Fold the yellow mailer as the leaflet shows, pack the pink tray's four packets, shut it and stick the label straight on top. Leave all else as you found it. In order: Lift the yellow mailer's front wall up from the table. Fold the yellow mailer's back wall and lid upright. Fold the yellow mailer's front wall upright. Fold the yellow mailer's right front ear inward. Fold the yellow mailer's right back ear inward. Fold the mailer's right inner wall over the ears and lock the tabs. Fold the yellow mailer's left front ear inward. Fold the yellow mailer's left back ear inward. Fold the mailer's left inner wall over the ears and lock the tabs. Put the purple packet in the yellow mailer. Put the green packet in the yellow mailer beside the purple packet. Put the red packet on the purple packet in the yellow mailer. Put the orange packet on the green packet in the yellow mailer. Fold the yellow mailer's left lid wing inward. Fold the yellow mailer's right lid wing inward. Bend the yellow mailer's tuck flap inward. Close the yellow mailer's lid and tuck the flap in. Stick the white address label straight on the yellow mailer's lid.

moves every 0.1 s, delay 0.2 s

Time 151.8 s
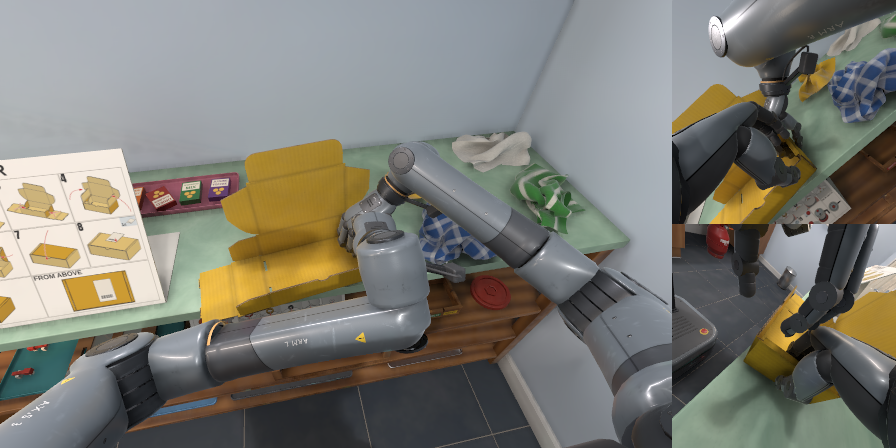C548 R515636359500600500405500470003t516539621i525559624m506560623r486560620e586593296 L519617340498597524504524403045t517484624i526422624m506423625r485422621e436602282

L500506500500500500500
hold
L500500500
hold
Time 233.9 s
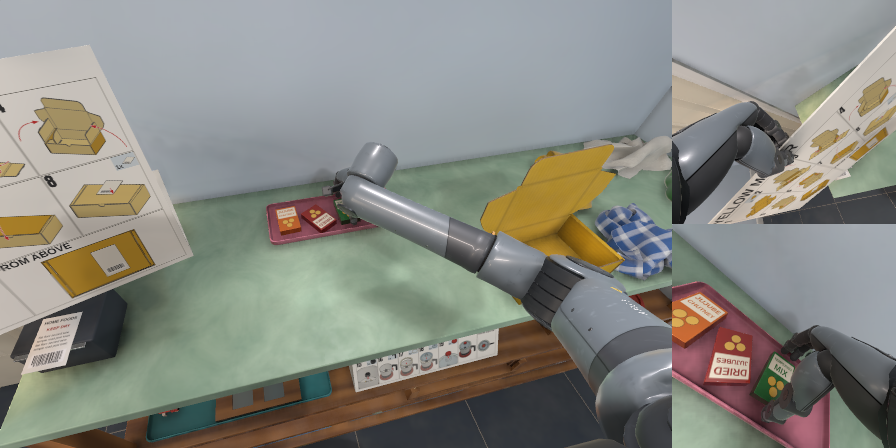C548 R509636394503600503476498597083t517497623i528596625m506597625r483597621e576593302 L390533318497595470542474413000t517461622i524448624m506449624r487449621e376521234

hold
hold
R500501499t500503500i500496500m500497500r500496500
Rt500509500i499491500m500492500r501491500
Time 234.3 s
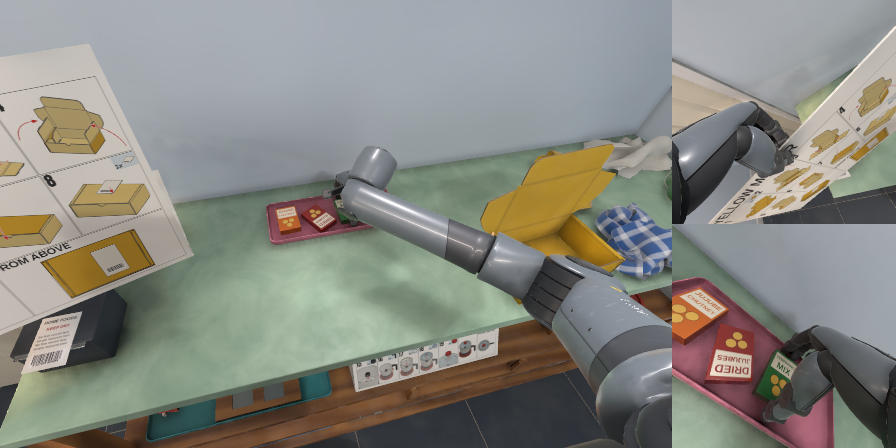C548 R509637394503600503476498597083t517497623i528596625m506597625r483597621e576593302 L390533318497595470542474413000t517461622i524448624m506449624r487449621e376521234

Rt500504500i500499500m500499500r501494500
R500500500t500506501i500497501m500498500r501494500
Rt500511501i500494501m500498500
Rt501515501i499491501m500496500r500498500
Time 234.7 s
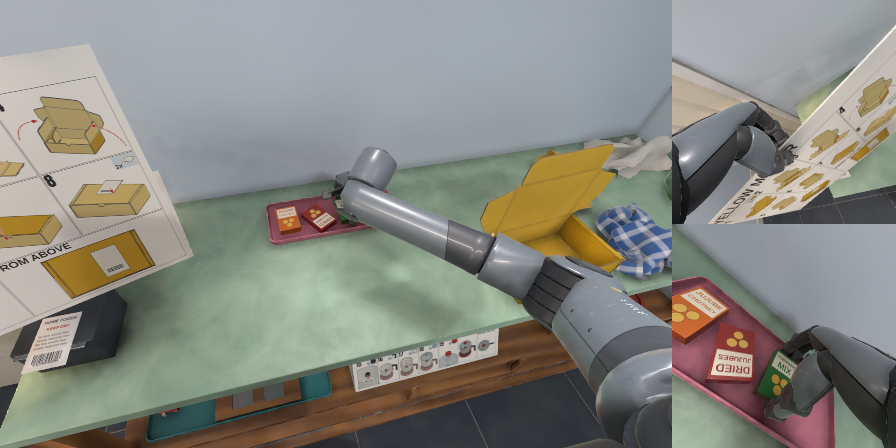C548 R509638394503600503476498597074t517501623i528592625m506592625r484590621e576593302 L390533318497595470542474413000t517461622i524448624m506449624r487449621e376521234

R501498500t501514500m500496500
R501495500
R500483500i499491500
R500474500
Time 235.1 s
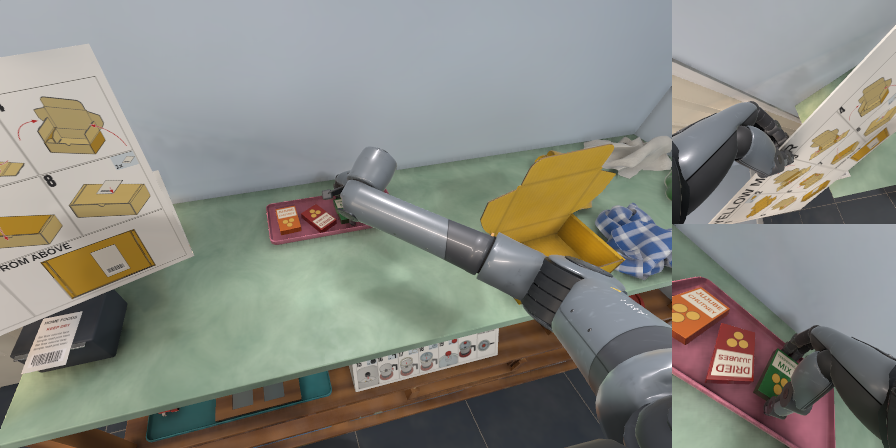C548 R509638394503600503476498597072t516504624i528592625m506593625r484587621e576593302 L390533318497595470542474413000t517461622i524448624m506449624r487449621e376521234

R501480500
hold
R500499500
R500499500
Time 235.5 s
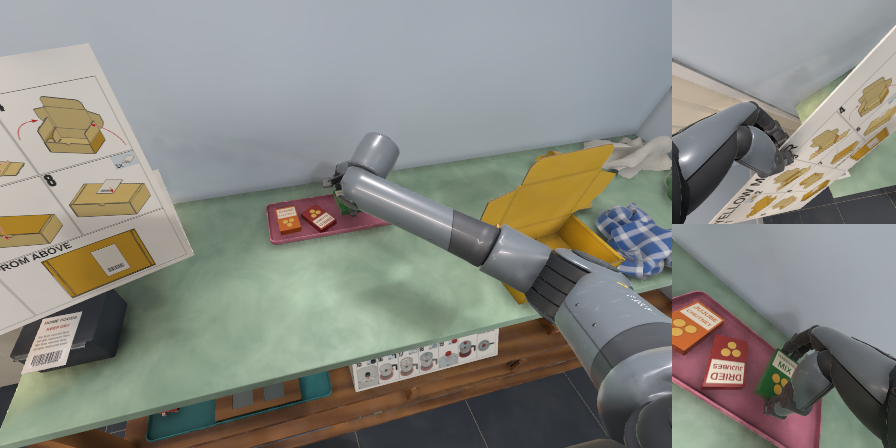C548 R509630394503600503476498597071t516504624i528592625m506593625r484587621e577591303 L390533318497595470542474413000t517461622i524448624m506449624r487449621e376521234

R501496499
R505482498
R511465497
R527453492500499500500
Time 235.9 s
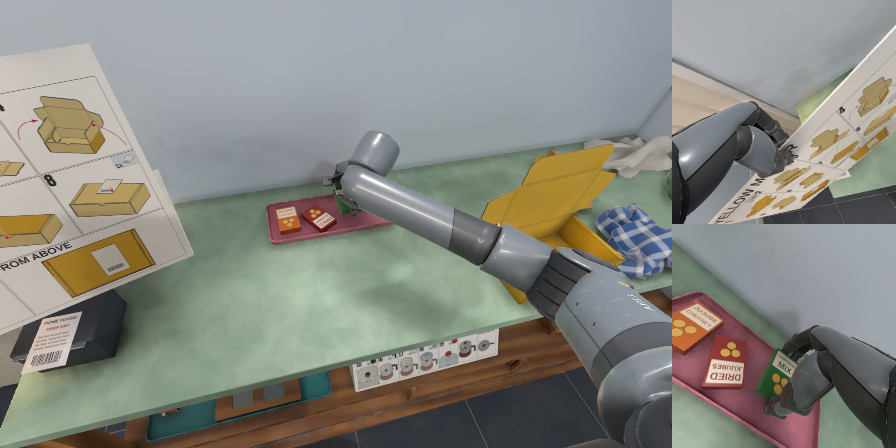C548 R509629393503600503476498597071t516504624i528592625m506593625r484587621e578590303 L390533318497595470542474413000t517461622i524448624m506449624r487449621e376521234

R544449486500499501500e540479489
R553448483500499501500
R554448482499498501500
R552449483
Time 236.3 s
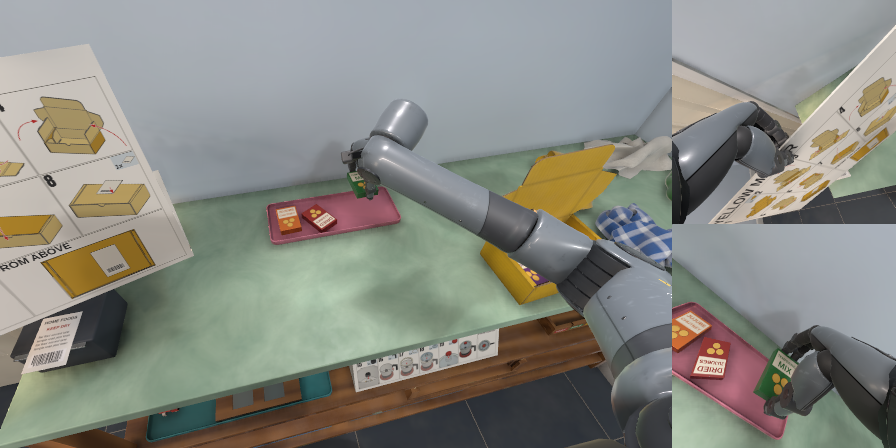C548 R520612390502600504475497597071t516504624i528592625m506593625r484587621e588585301 L390534318497595470542474413000t517461622i524448624m506449624r487449621e376521233

R551449483499499501500
R552449483499499501500
R553450482
R554458478499499500500
